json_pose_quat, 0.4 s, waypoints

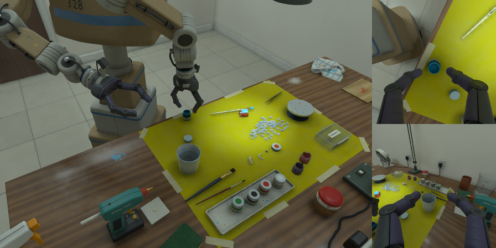R 425 282 962, 26 94 -21, 97 -26 1, 52, tips 0 -34 146, 0 34 146. L 215 368 808, -8 2 -100, 26 97 0, 47, tips 0 32 146, 0 -31 146. Camera 923 525 1396, -71 -16 -68, -23 97 1
{"right": {"position": [0.425, 0.282, 0.962], "rotation": [0.379, -0.615, -0.477, -0.501], "gripper": 0.052, "thumb": [0.000, -0.034, 0.146], "index": [0.000, 0.034, 0.146]}, "left": {"position": [0.215, 0.368, 0.808], "rotation": [0.041, -0.132, -0.990, -0.007], "gripper": 0.047, "thumb": [0.000, 0.032, 0.146], "index": [0.000, -0.031, 0.146]}}

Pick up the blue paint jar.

{"right": {"thumb": [0.000, -0.035, 0.146]}, "left": {"position": [0.215, 0.368, 0.776], "rotation": [0.043, -0.132, -0.990, -0.006], "gripper": 0.043, "thumb": [0.000, 0.030, 0.147], "index": [0.000, -0.030, 0.146]}}
